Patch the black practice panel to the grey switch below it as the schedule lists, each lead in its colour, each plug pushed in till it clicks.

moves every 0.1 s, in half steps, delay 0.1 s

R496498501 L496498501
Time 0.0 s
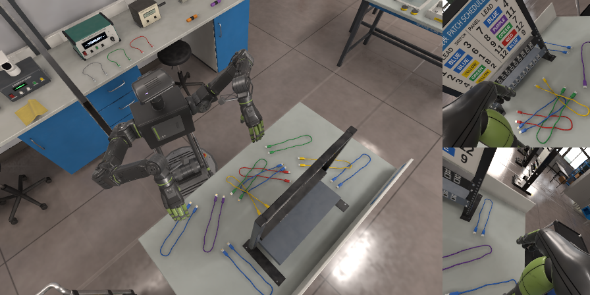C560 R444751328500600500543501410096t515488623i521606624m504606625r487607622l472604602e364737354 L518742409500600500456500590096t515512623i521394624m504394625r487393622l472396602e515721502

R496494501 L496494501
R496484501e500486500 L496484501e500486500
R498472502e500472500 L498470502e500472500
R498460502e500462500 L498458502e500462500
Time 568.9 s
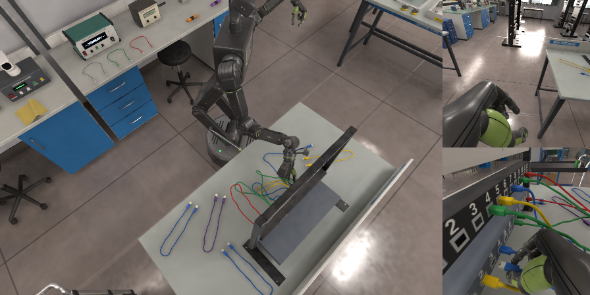C560 R576806365543577453426500432002t515535624i516559626m507545563r490543556l478542551e518795451 L609759627473577442409500542014t515474624i515433625m506456574r490460566l479461560e544772663

hold
hold
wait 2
R503496496497500506500
R507494495496500512500
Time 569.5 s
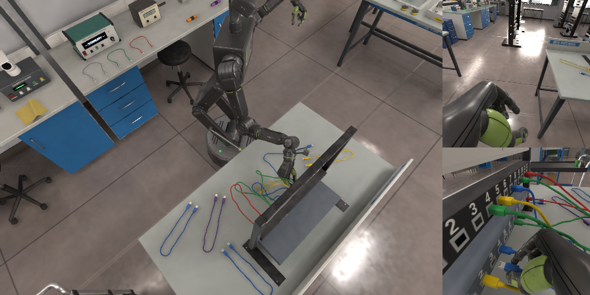C560 R576806365542577452426498432002t515534624i516559626m507545563r489543556l478542551e518794451 L609759627473577442409500542014t515474624i515433625m506456574r490460566l479461560e544772663

R507494493497500510500
R505496493497500506500
R501496494
hold
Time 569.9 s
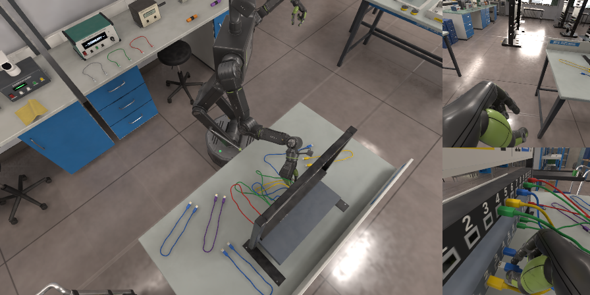C560 R578805364538578451426493433002t515534624i516559626m507545563r489543556l478542551e520793450 L609759627473577442409500542014t515474624i515433625m506456574r490460566l479461560e544772663

hold
hold
hold
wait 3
R498500498
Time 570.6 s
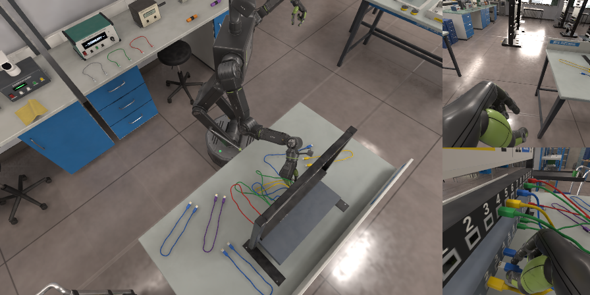C560 R578805364538578451426493433002t515534624i516559626m507545563r489543556l478542551e520793450 L609759627473577442409500542014t515474624i515433625m506456574r490460566l479461560e544772663

R498502498
hold
hold
hold
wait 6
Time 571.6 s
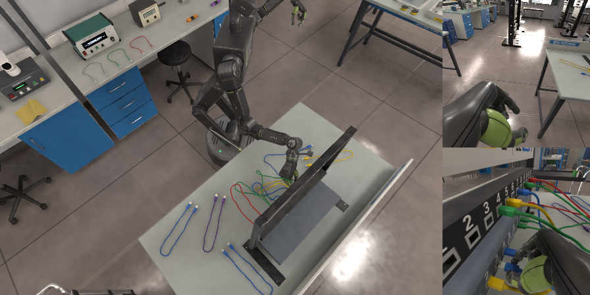C560 R578805363538578451426493433002t515534624i516559626m507545563r489543556l478542551e520793450 L609759627473577442409500542014t515474624i515433625m506456574r490460566l479461560e544772663

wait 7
R499498496
R501498494
R503498494
R503498494
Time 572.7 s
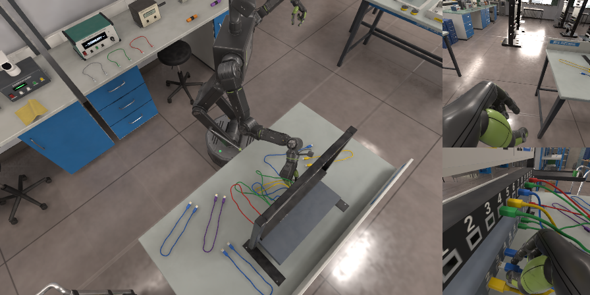C560 R578805363538578451426493433002t515534624i516559626m507545563r489543556l478542551e521792449 L609759627473577442409500542014t515474624i515433625m506456574r490460566l479461560e544772663

Rt501509498i502491497
Rt502511497i502489496
Rt503513496i502487495l501500500
Rt503514495i502487495
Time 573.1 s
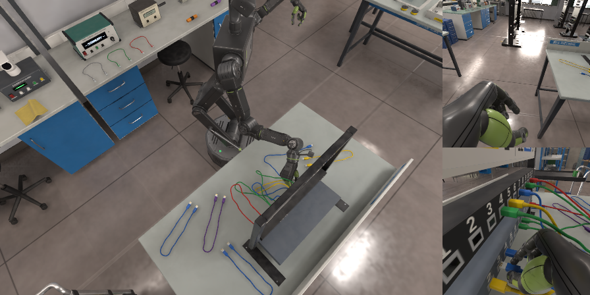C560 R578805362538578451426493433002t514535624i516558625m507545563r489543556l478542551e521792449 L609759628473577442409500542014t515474624i515433625m506456574r490460566l479461560e544772663

Rt503516495i502486495
Rt504517494i503484494
R498498500
R495498503
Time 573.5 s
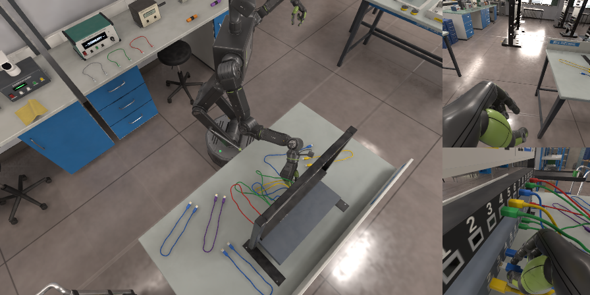C560 R578805362538578451426493433002t514535624i517559626m507545563r489543556l478542551e521792449 L609759628473577442409500542014t515474624i515433625m506456574r490460566l479461560e544772663

R495498505
R493498505t503514495i501486494
Rt502509498i499491497l500500499
Rt502507498i499492497
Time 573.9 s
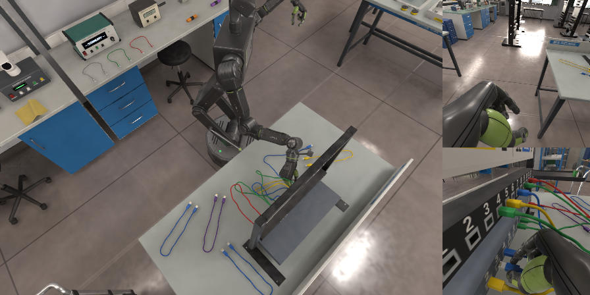C560 R578805363538578451426493433002t515535624i517559625m507545563r489543556l478542551e520793450 L609759627473577442409500542014t515474624i515433625m506456574r490460566l479461560e544772663

Rl501500500
Rt502508498i501492498l501500501
hold
hold
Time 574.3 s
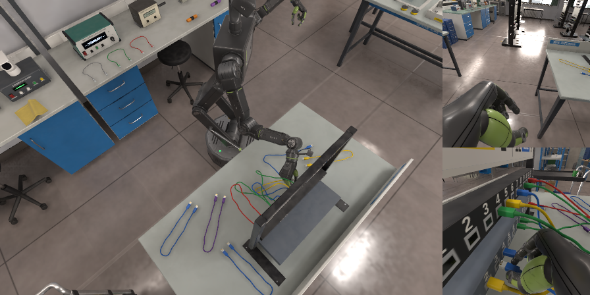C560 R578805363538578451426493433003t516534624i516559626m507545563r489543556l478542551e520793450 L609759627473577442409500542014t515474624i515433625m506456574r490460566l479461560e544772663

hold
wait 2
R500498502
R504498503
hold
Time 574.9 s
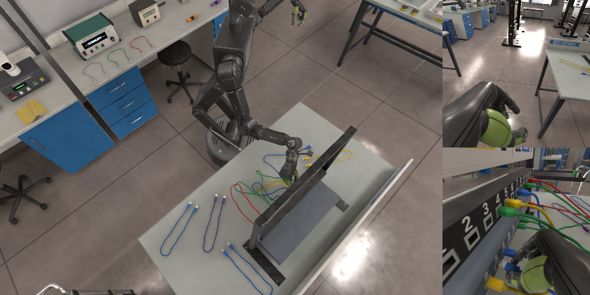C560 R578805364538578451427493433003t516534625i516559626m507545563r489543556l478542551e520793450 L609759627473577442409500542014t515474624i515433625m506456574r490460566l479461560e544772663

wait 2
R498498500
hold
R500498500
R503498496t500508497m500500501r500499500
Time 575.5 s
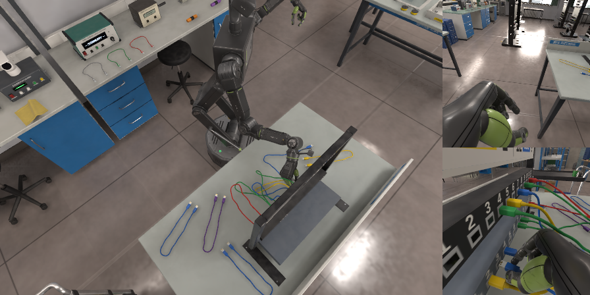C560 R578805364538578451426493433003t516534625i516559626m507545563r489543556l478542551e521793450 L609759627473577442409500542014t515474624i515433625m506456574r490460566l479461560e544772663

R503498494
R503496494
R503498494
Rt502508498i502491497
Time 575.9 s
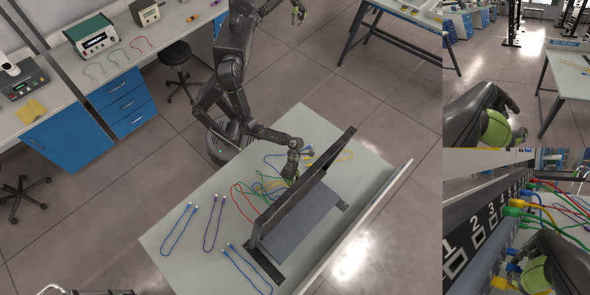C560 R579805363538578451426493433002t514535624i516559626m507545564r490543557l478542551e522792449 L609759628473577442409500542014t515474624i515433625m506456574r490460566l479461560e544772663

Rt503510498i502489496m500500499
Rt503512497i502487495
Rt503514496i502486495
R500498498t504516495i503484494r500501499
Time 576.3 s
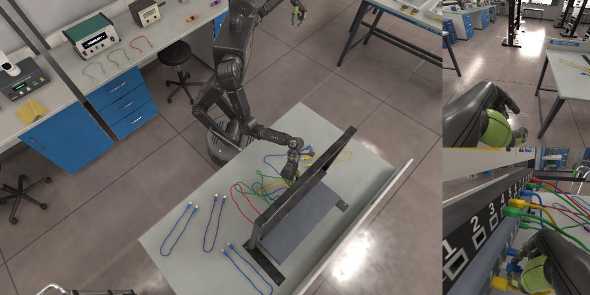C560 R579805363538578451426493433002t514535624i516559625m507545563r490543557l478542551e522792449 L609759628473577442409500542014t515474624i515433625m506456574r490460566l479461560e544772663

R498498502t504517494i503483493l500500499
R495498503
R495500505t503515495i502485494
R495498505t502510497i502490497
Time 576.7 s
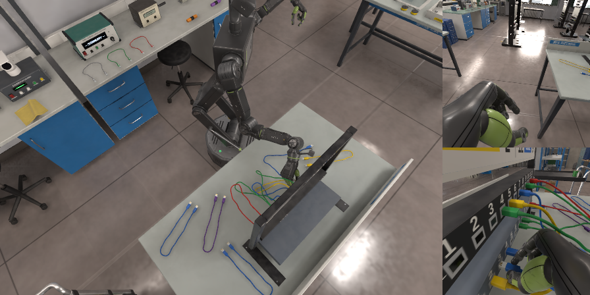C560 R579805364538578451427493433002t515535624i516558625m507545563r490543556l478542551e521792450 L609759627473577442409500542014t515474624i515433625m506456574r490460566l479461560e544772663

Rt502508498i501493498
R496498499l500500501
Ri501492497
Rt501508498m500500501r500499501
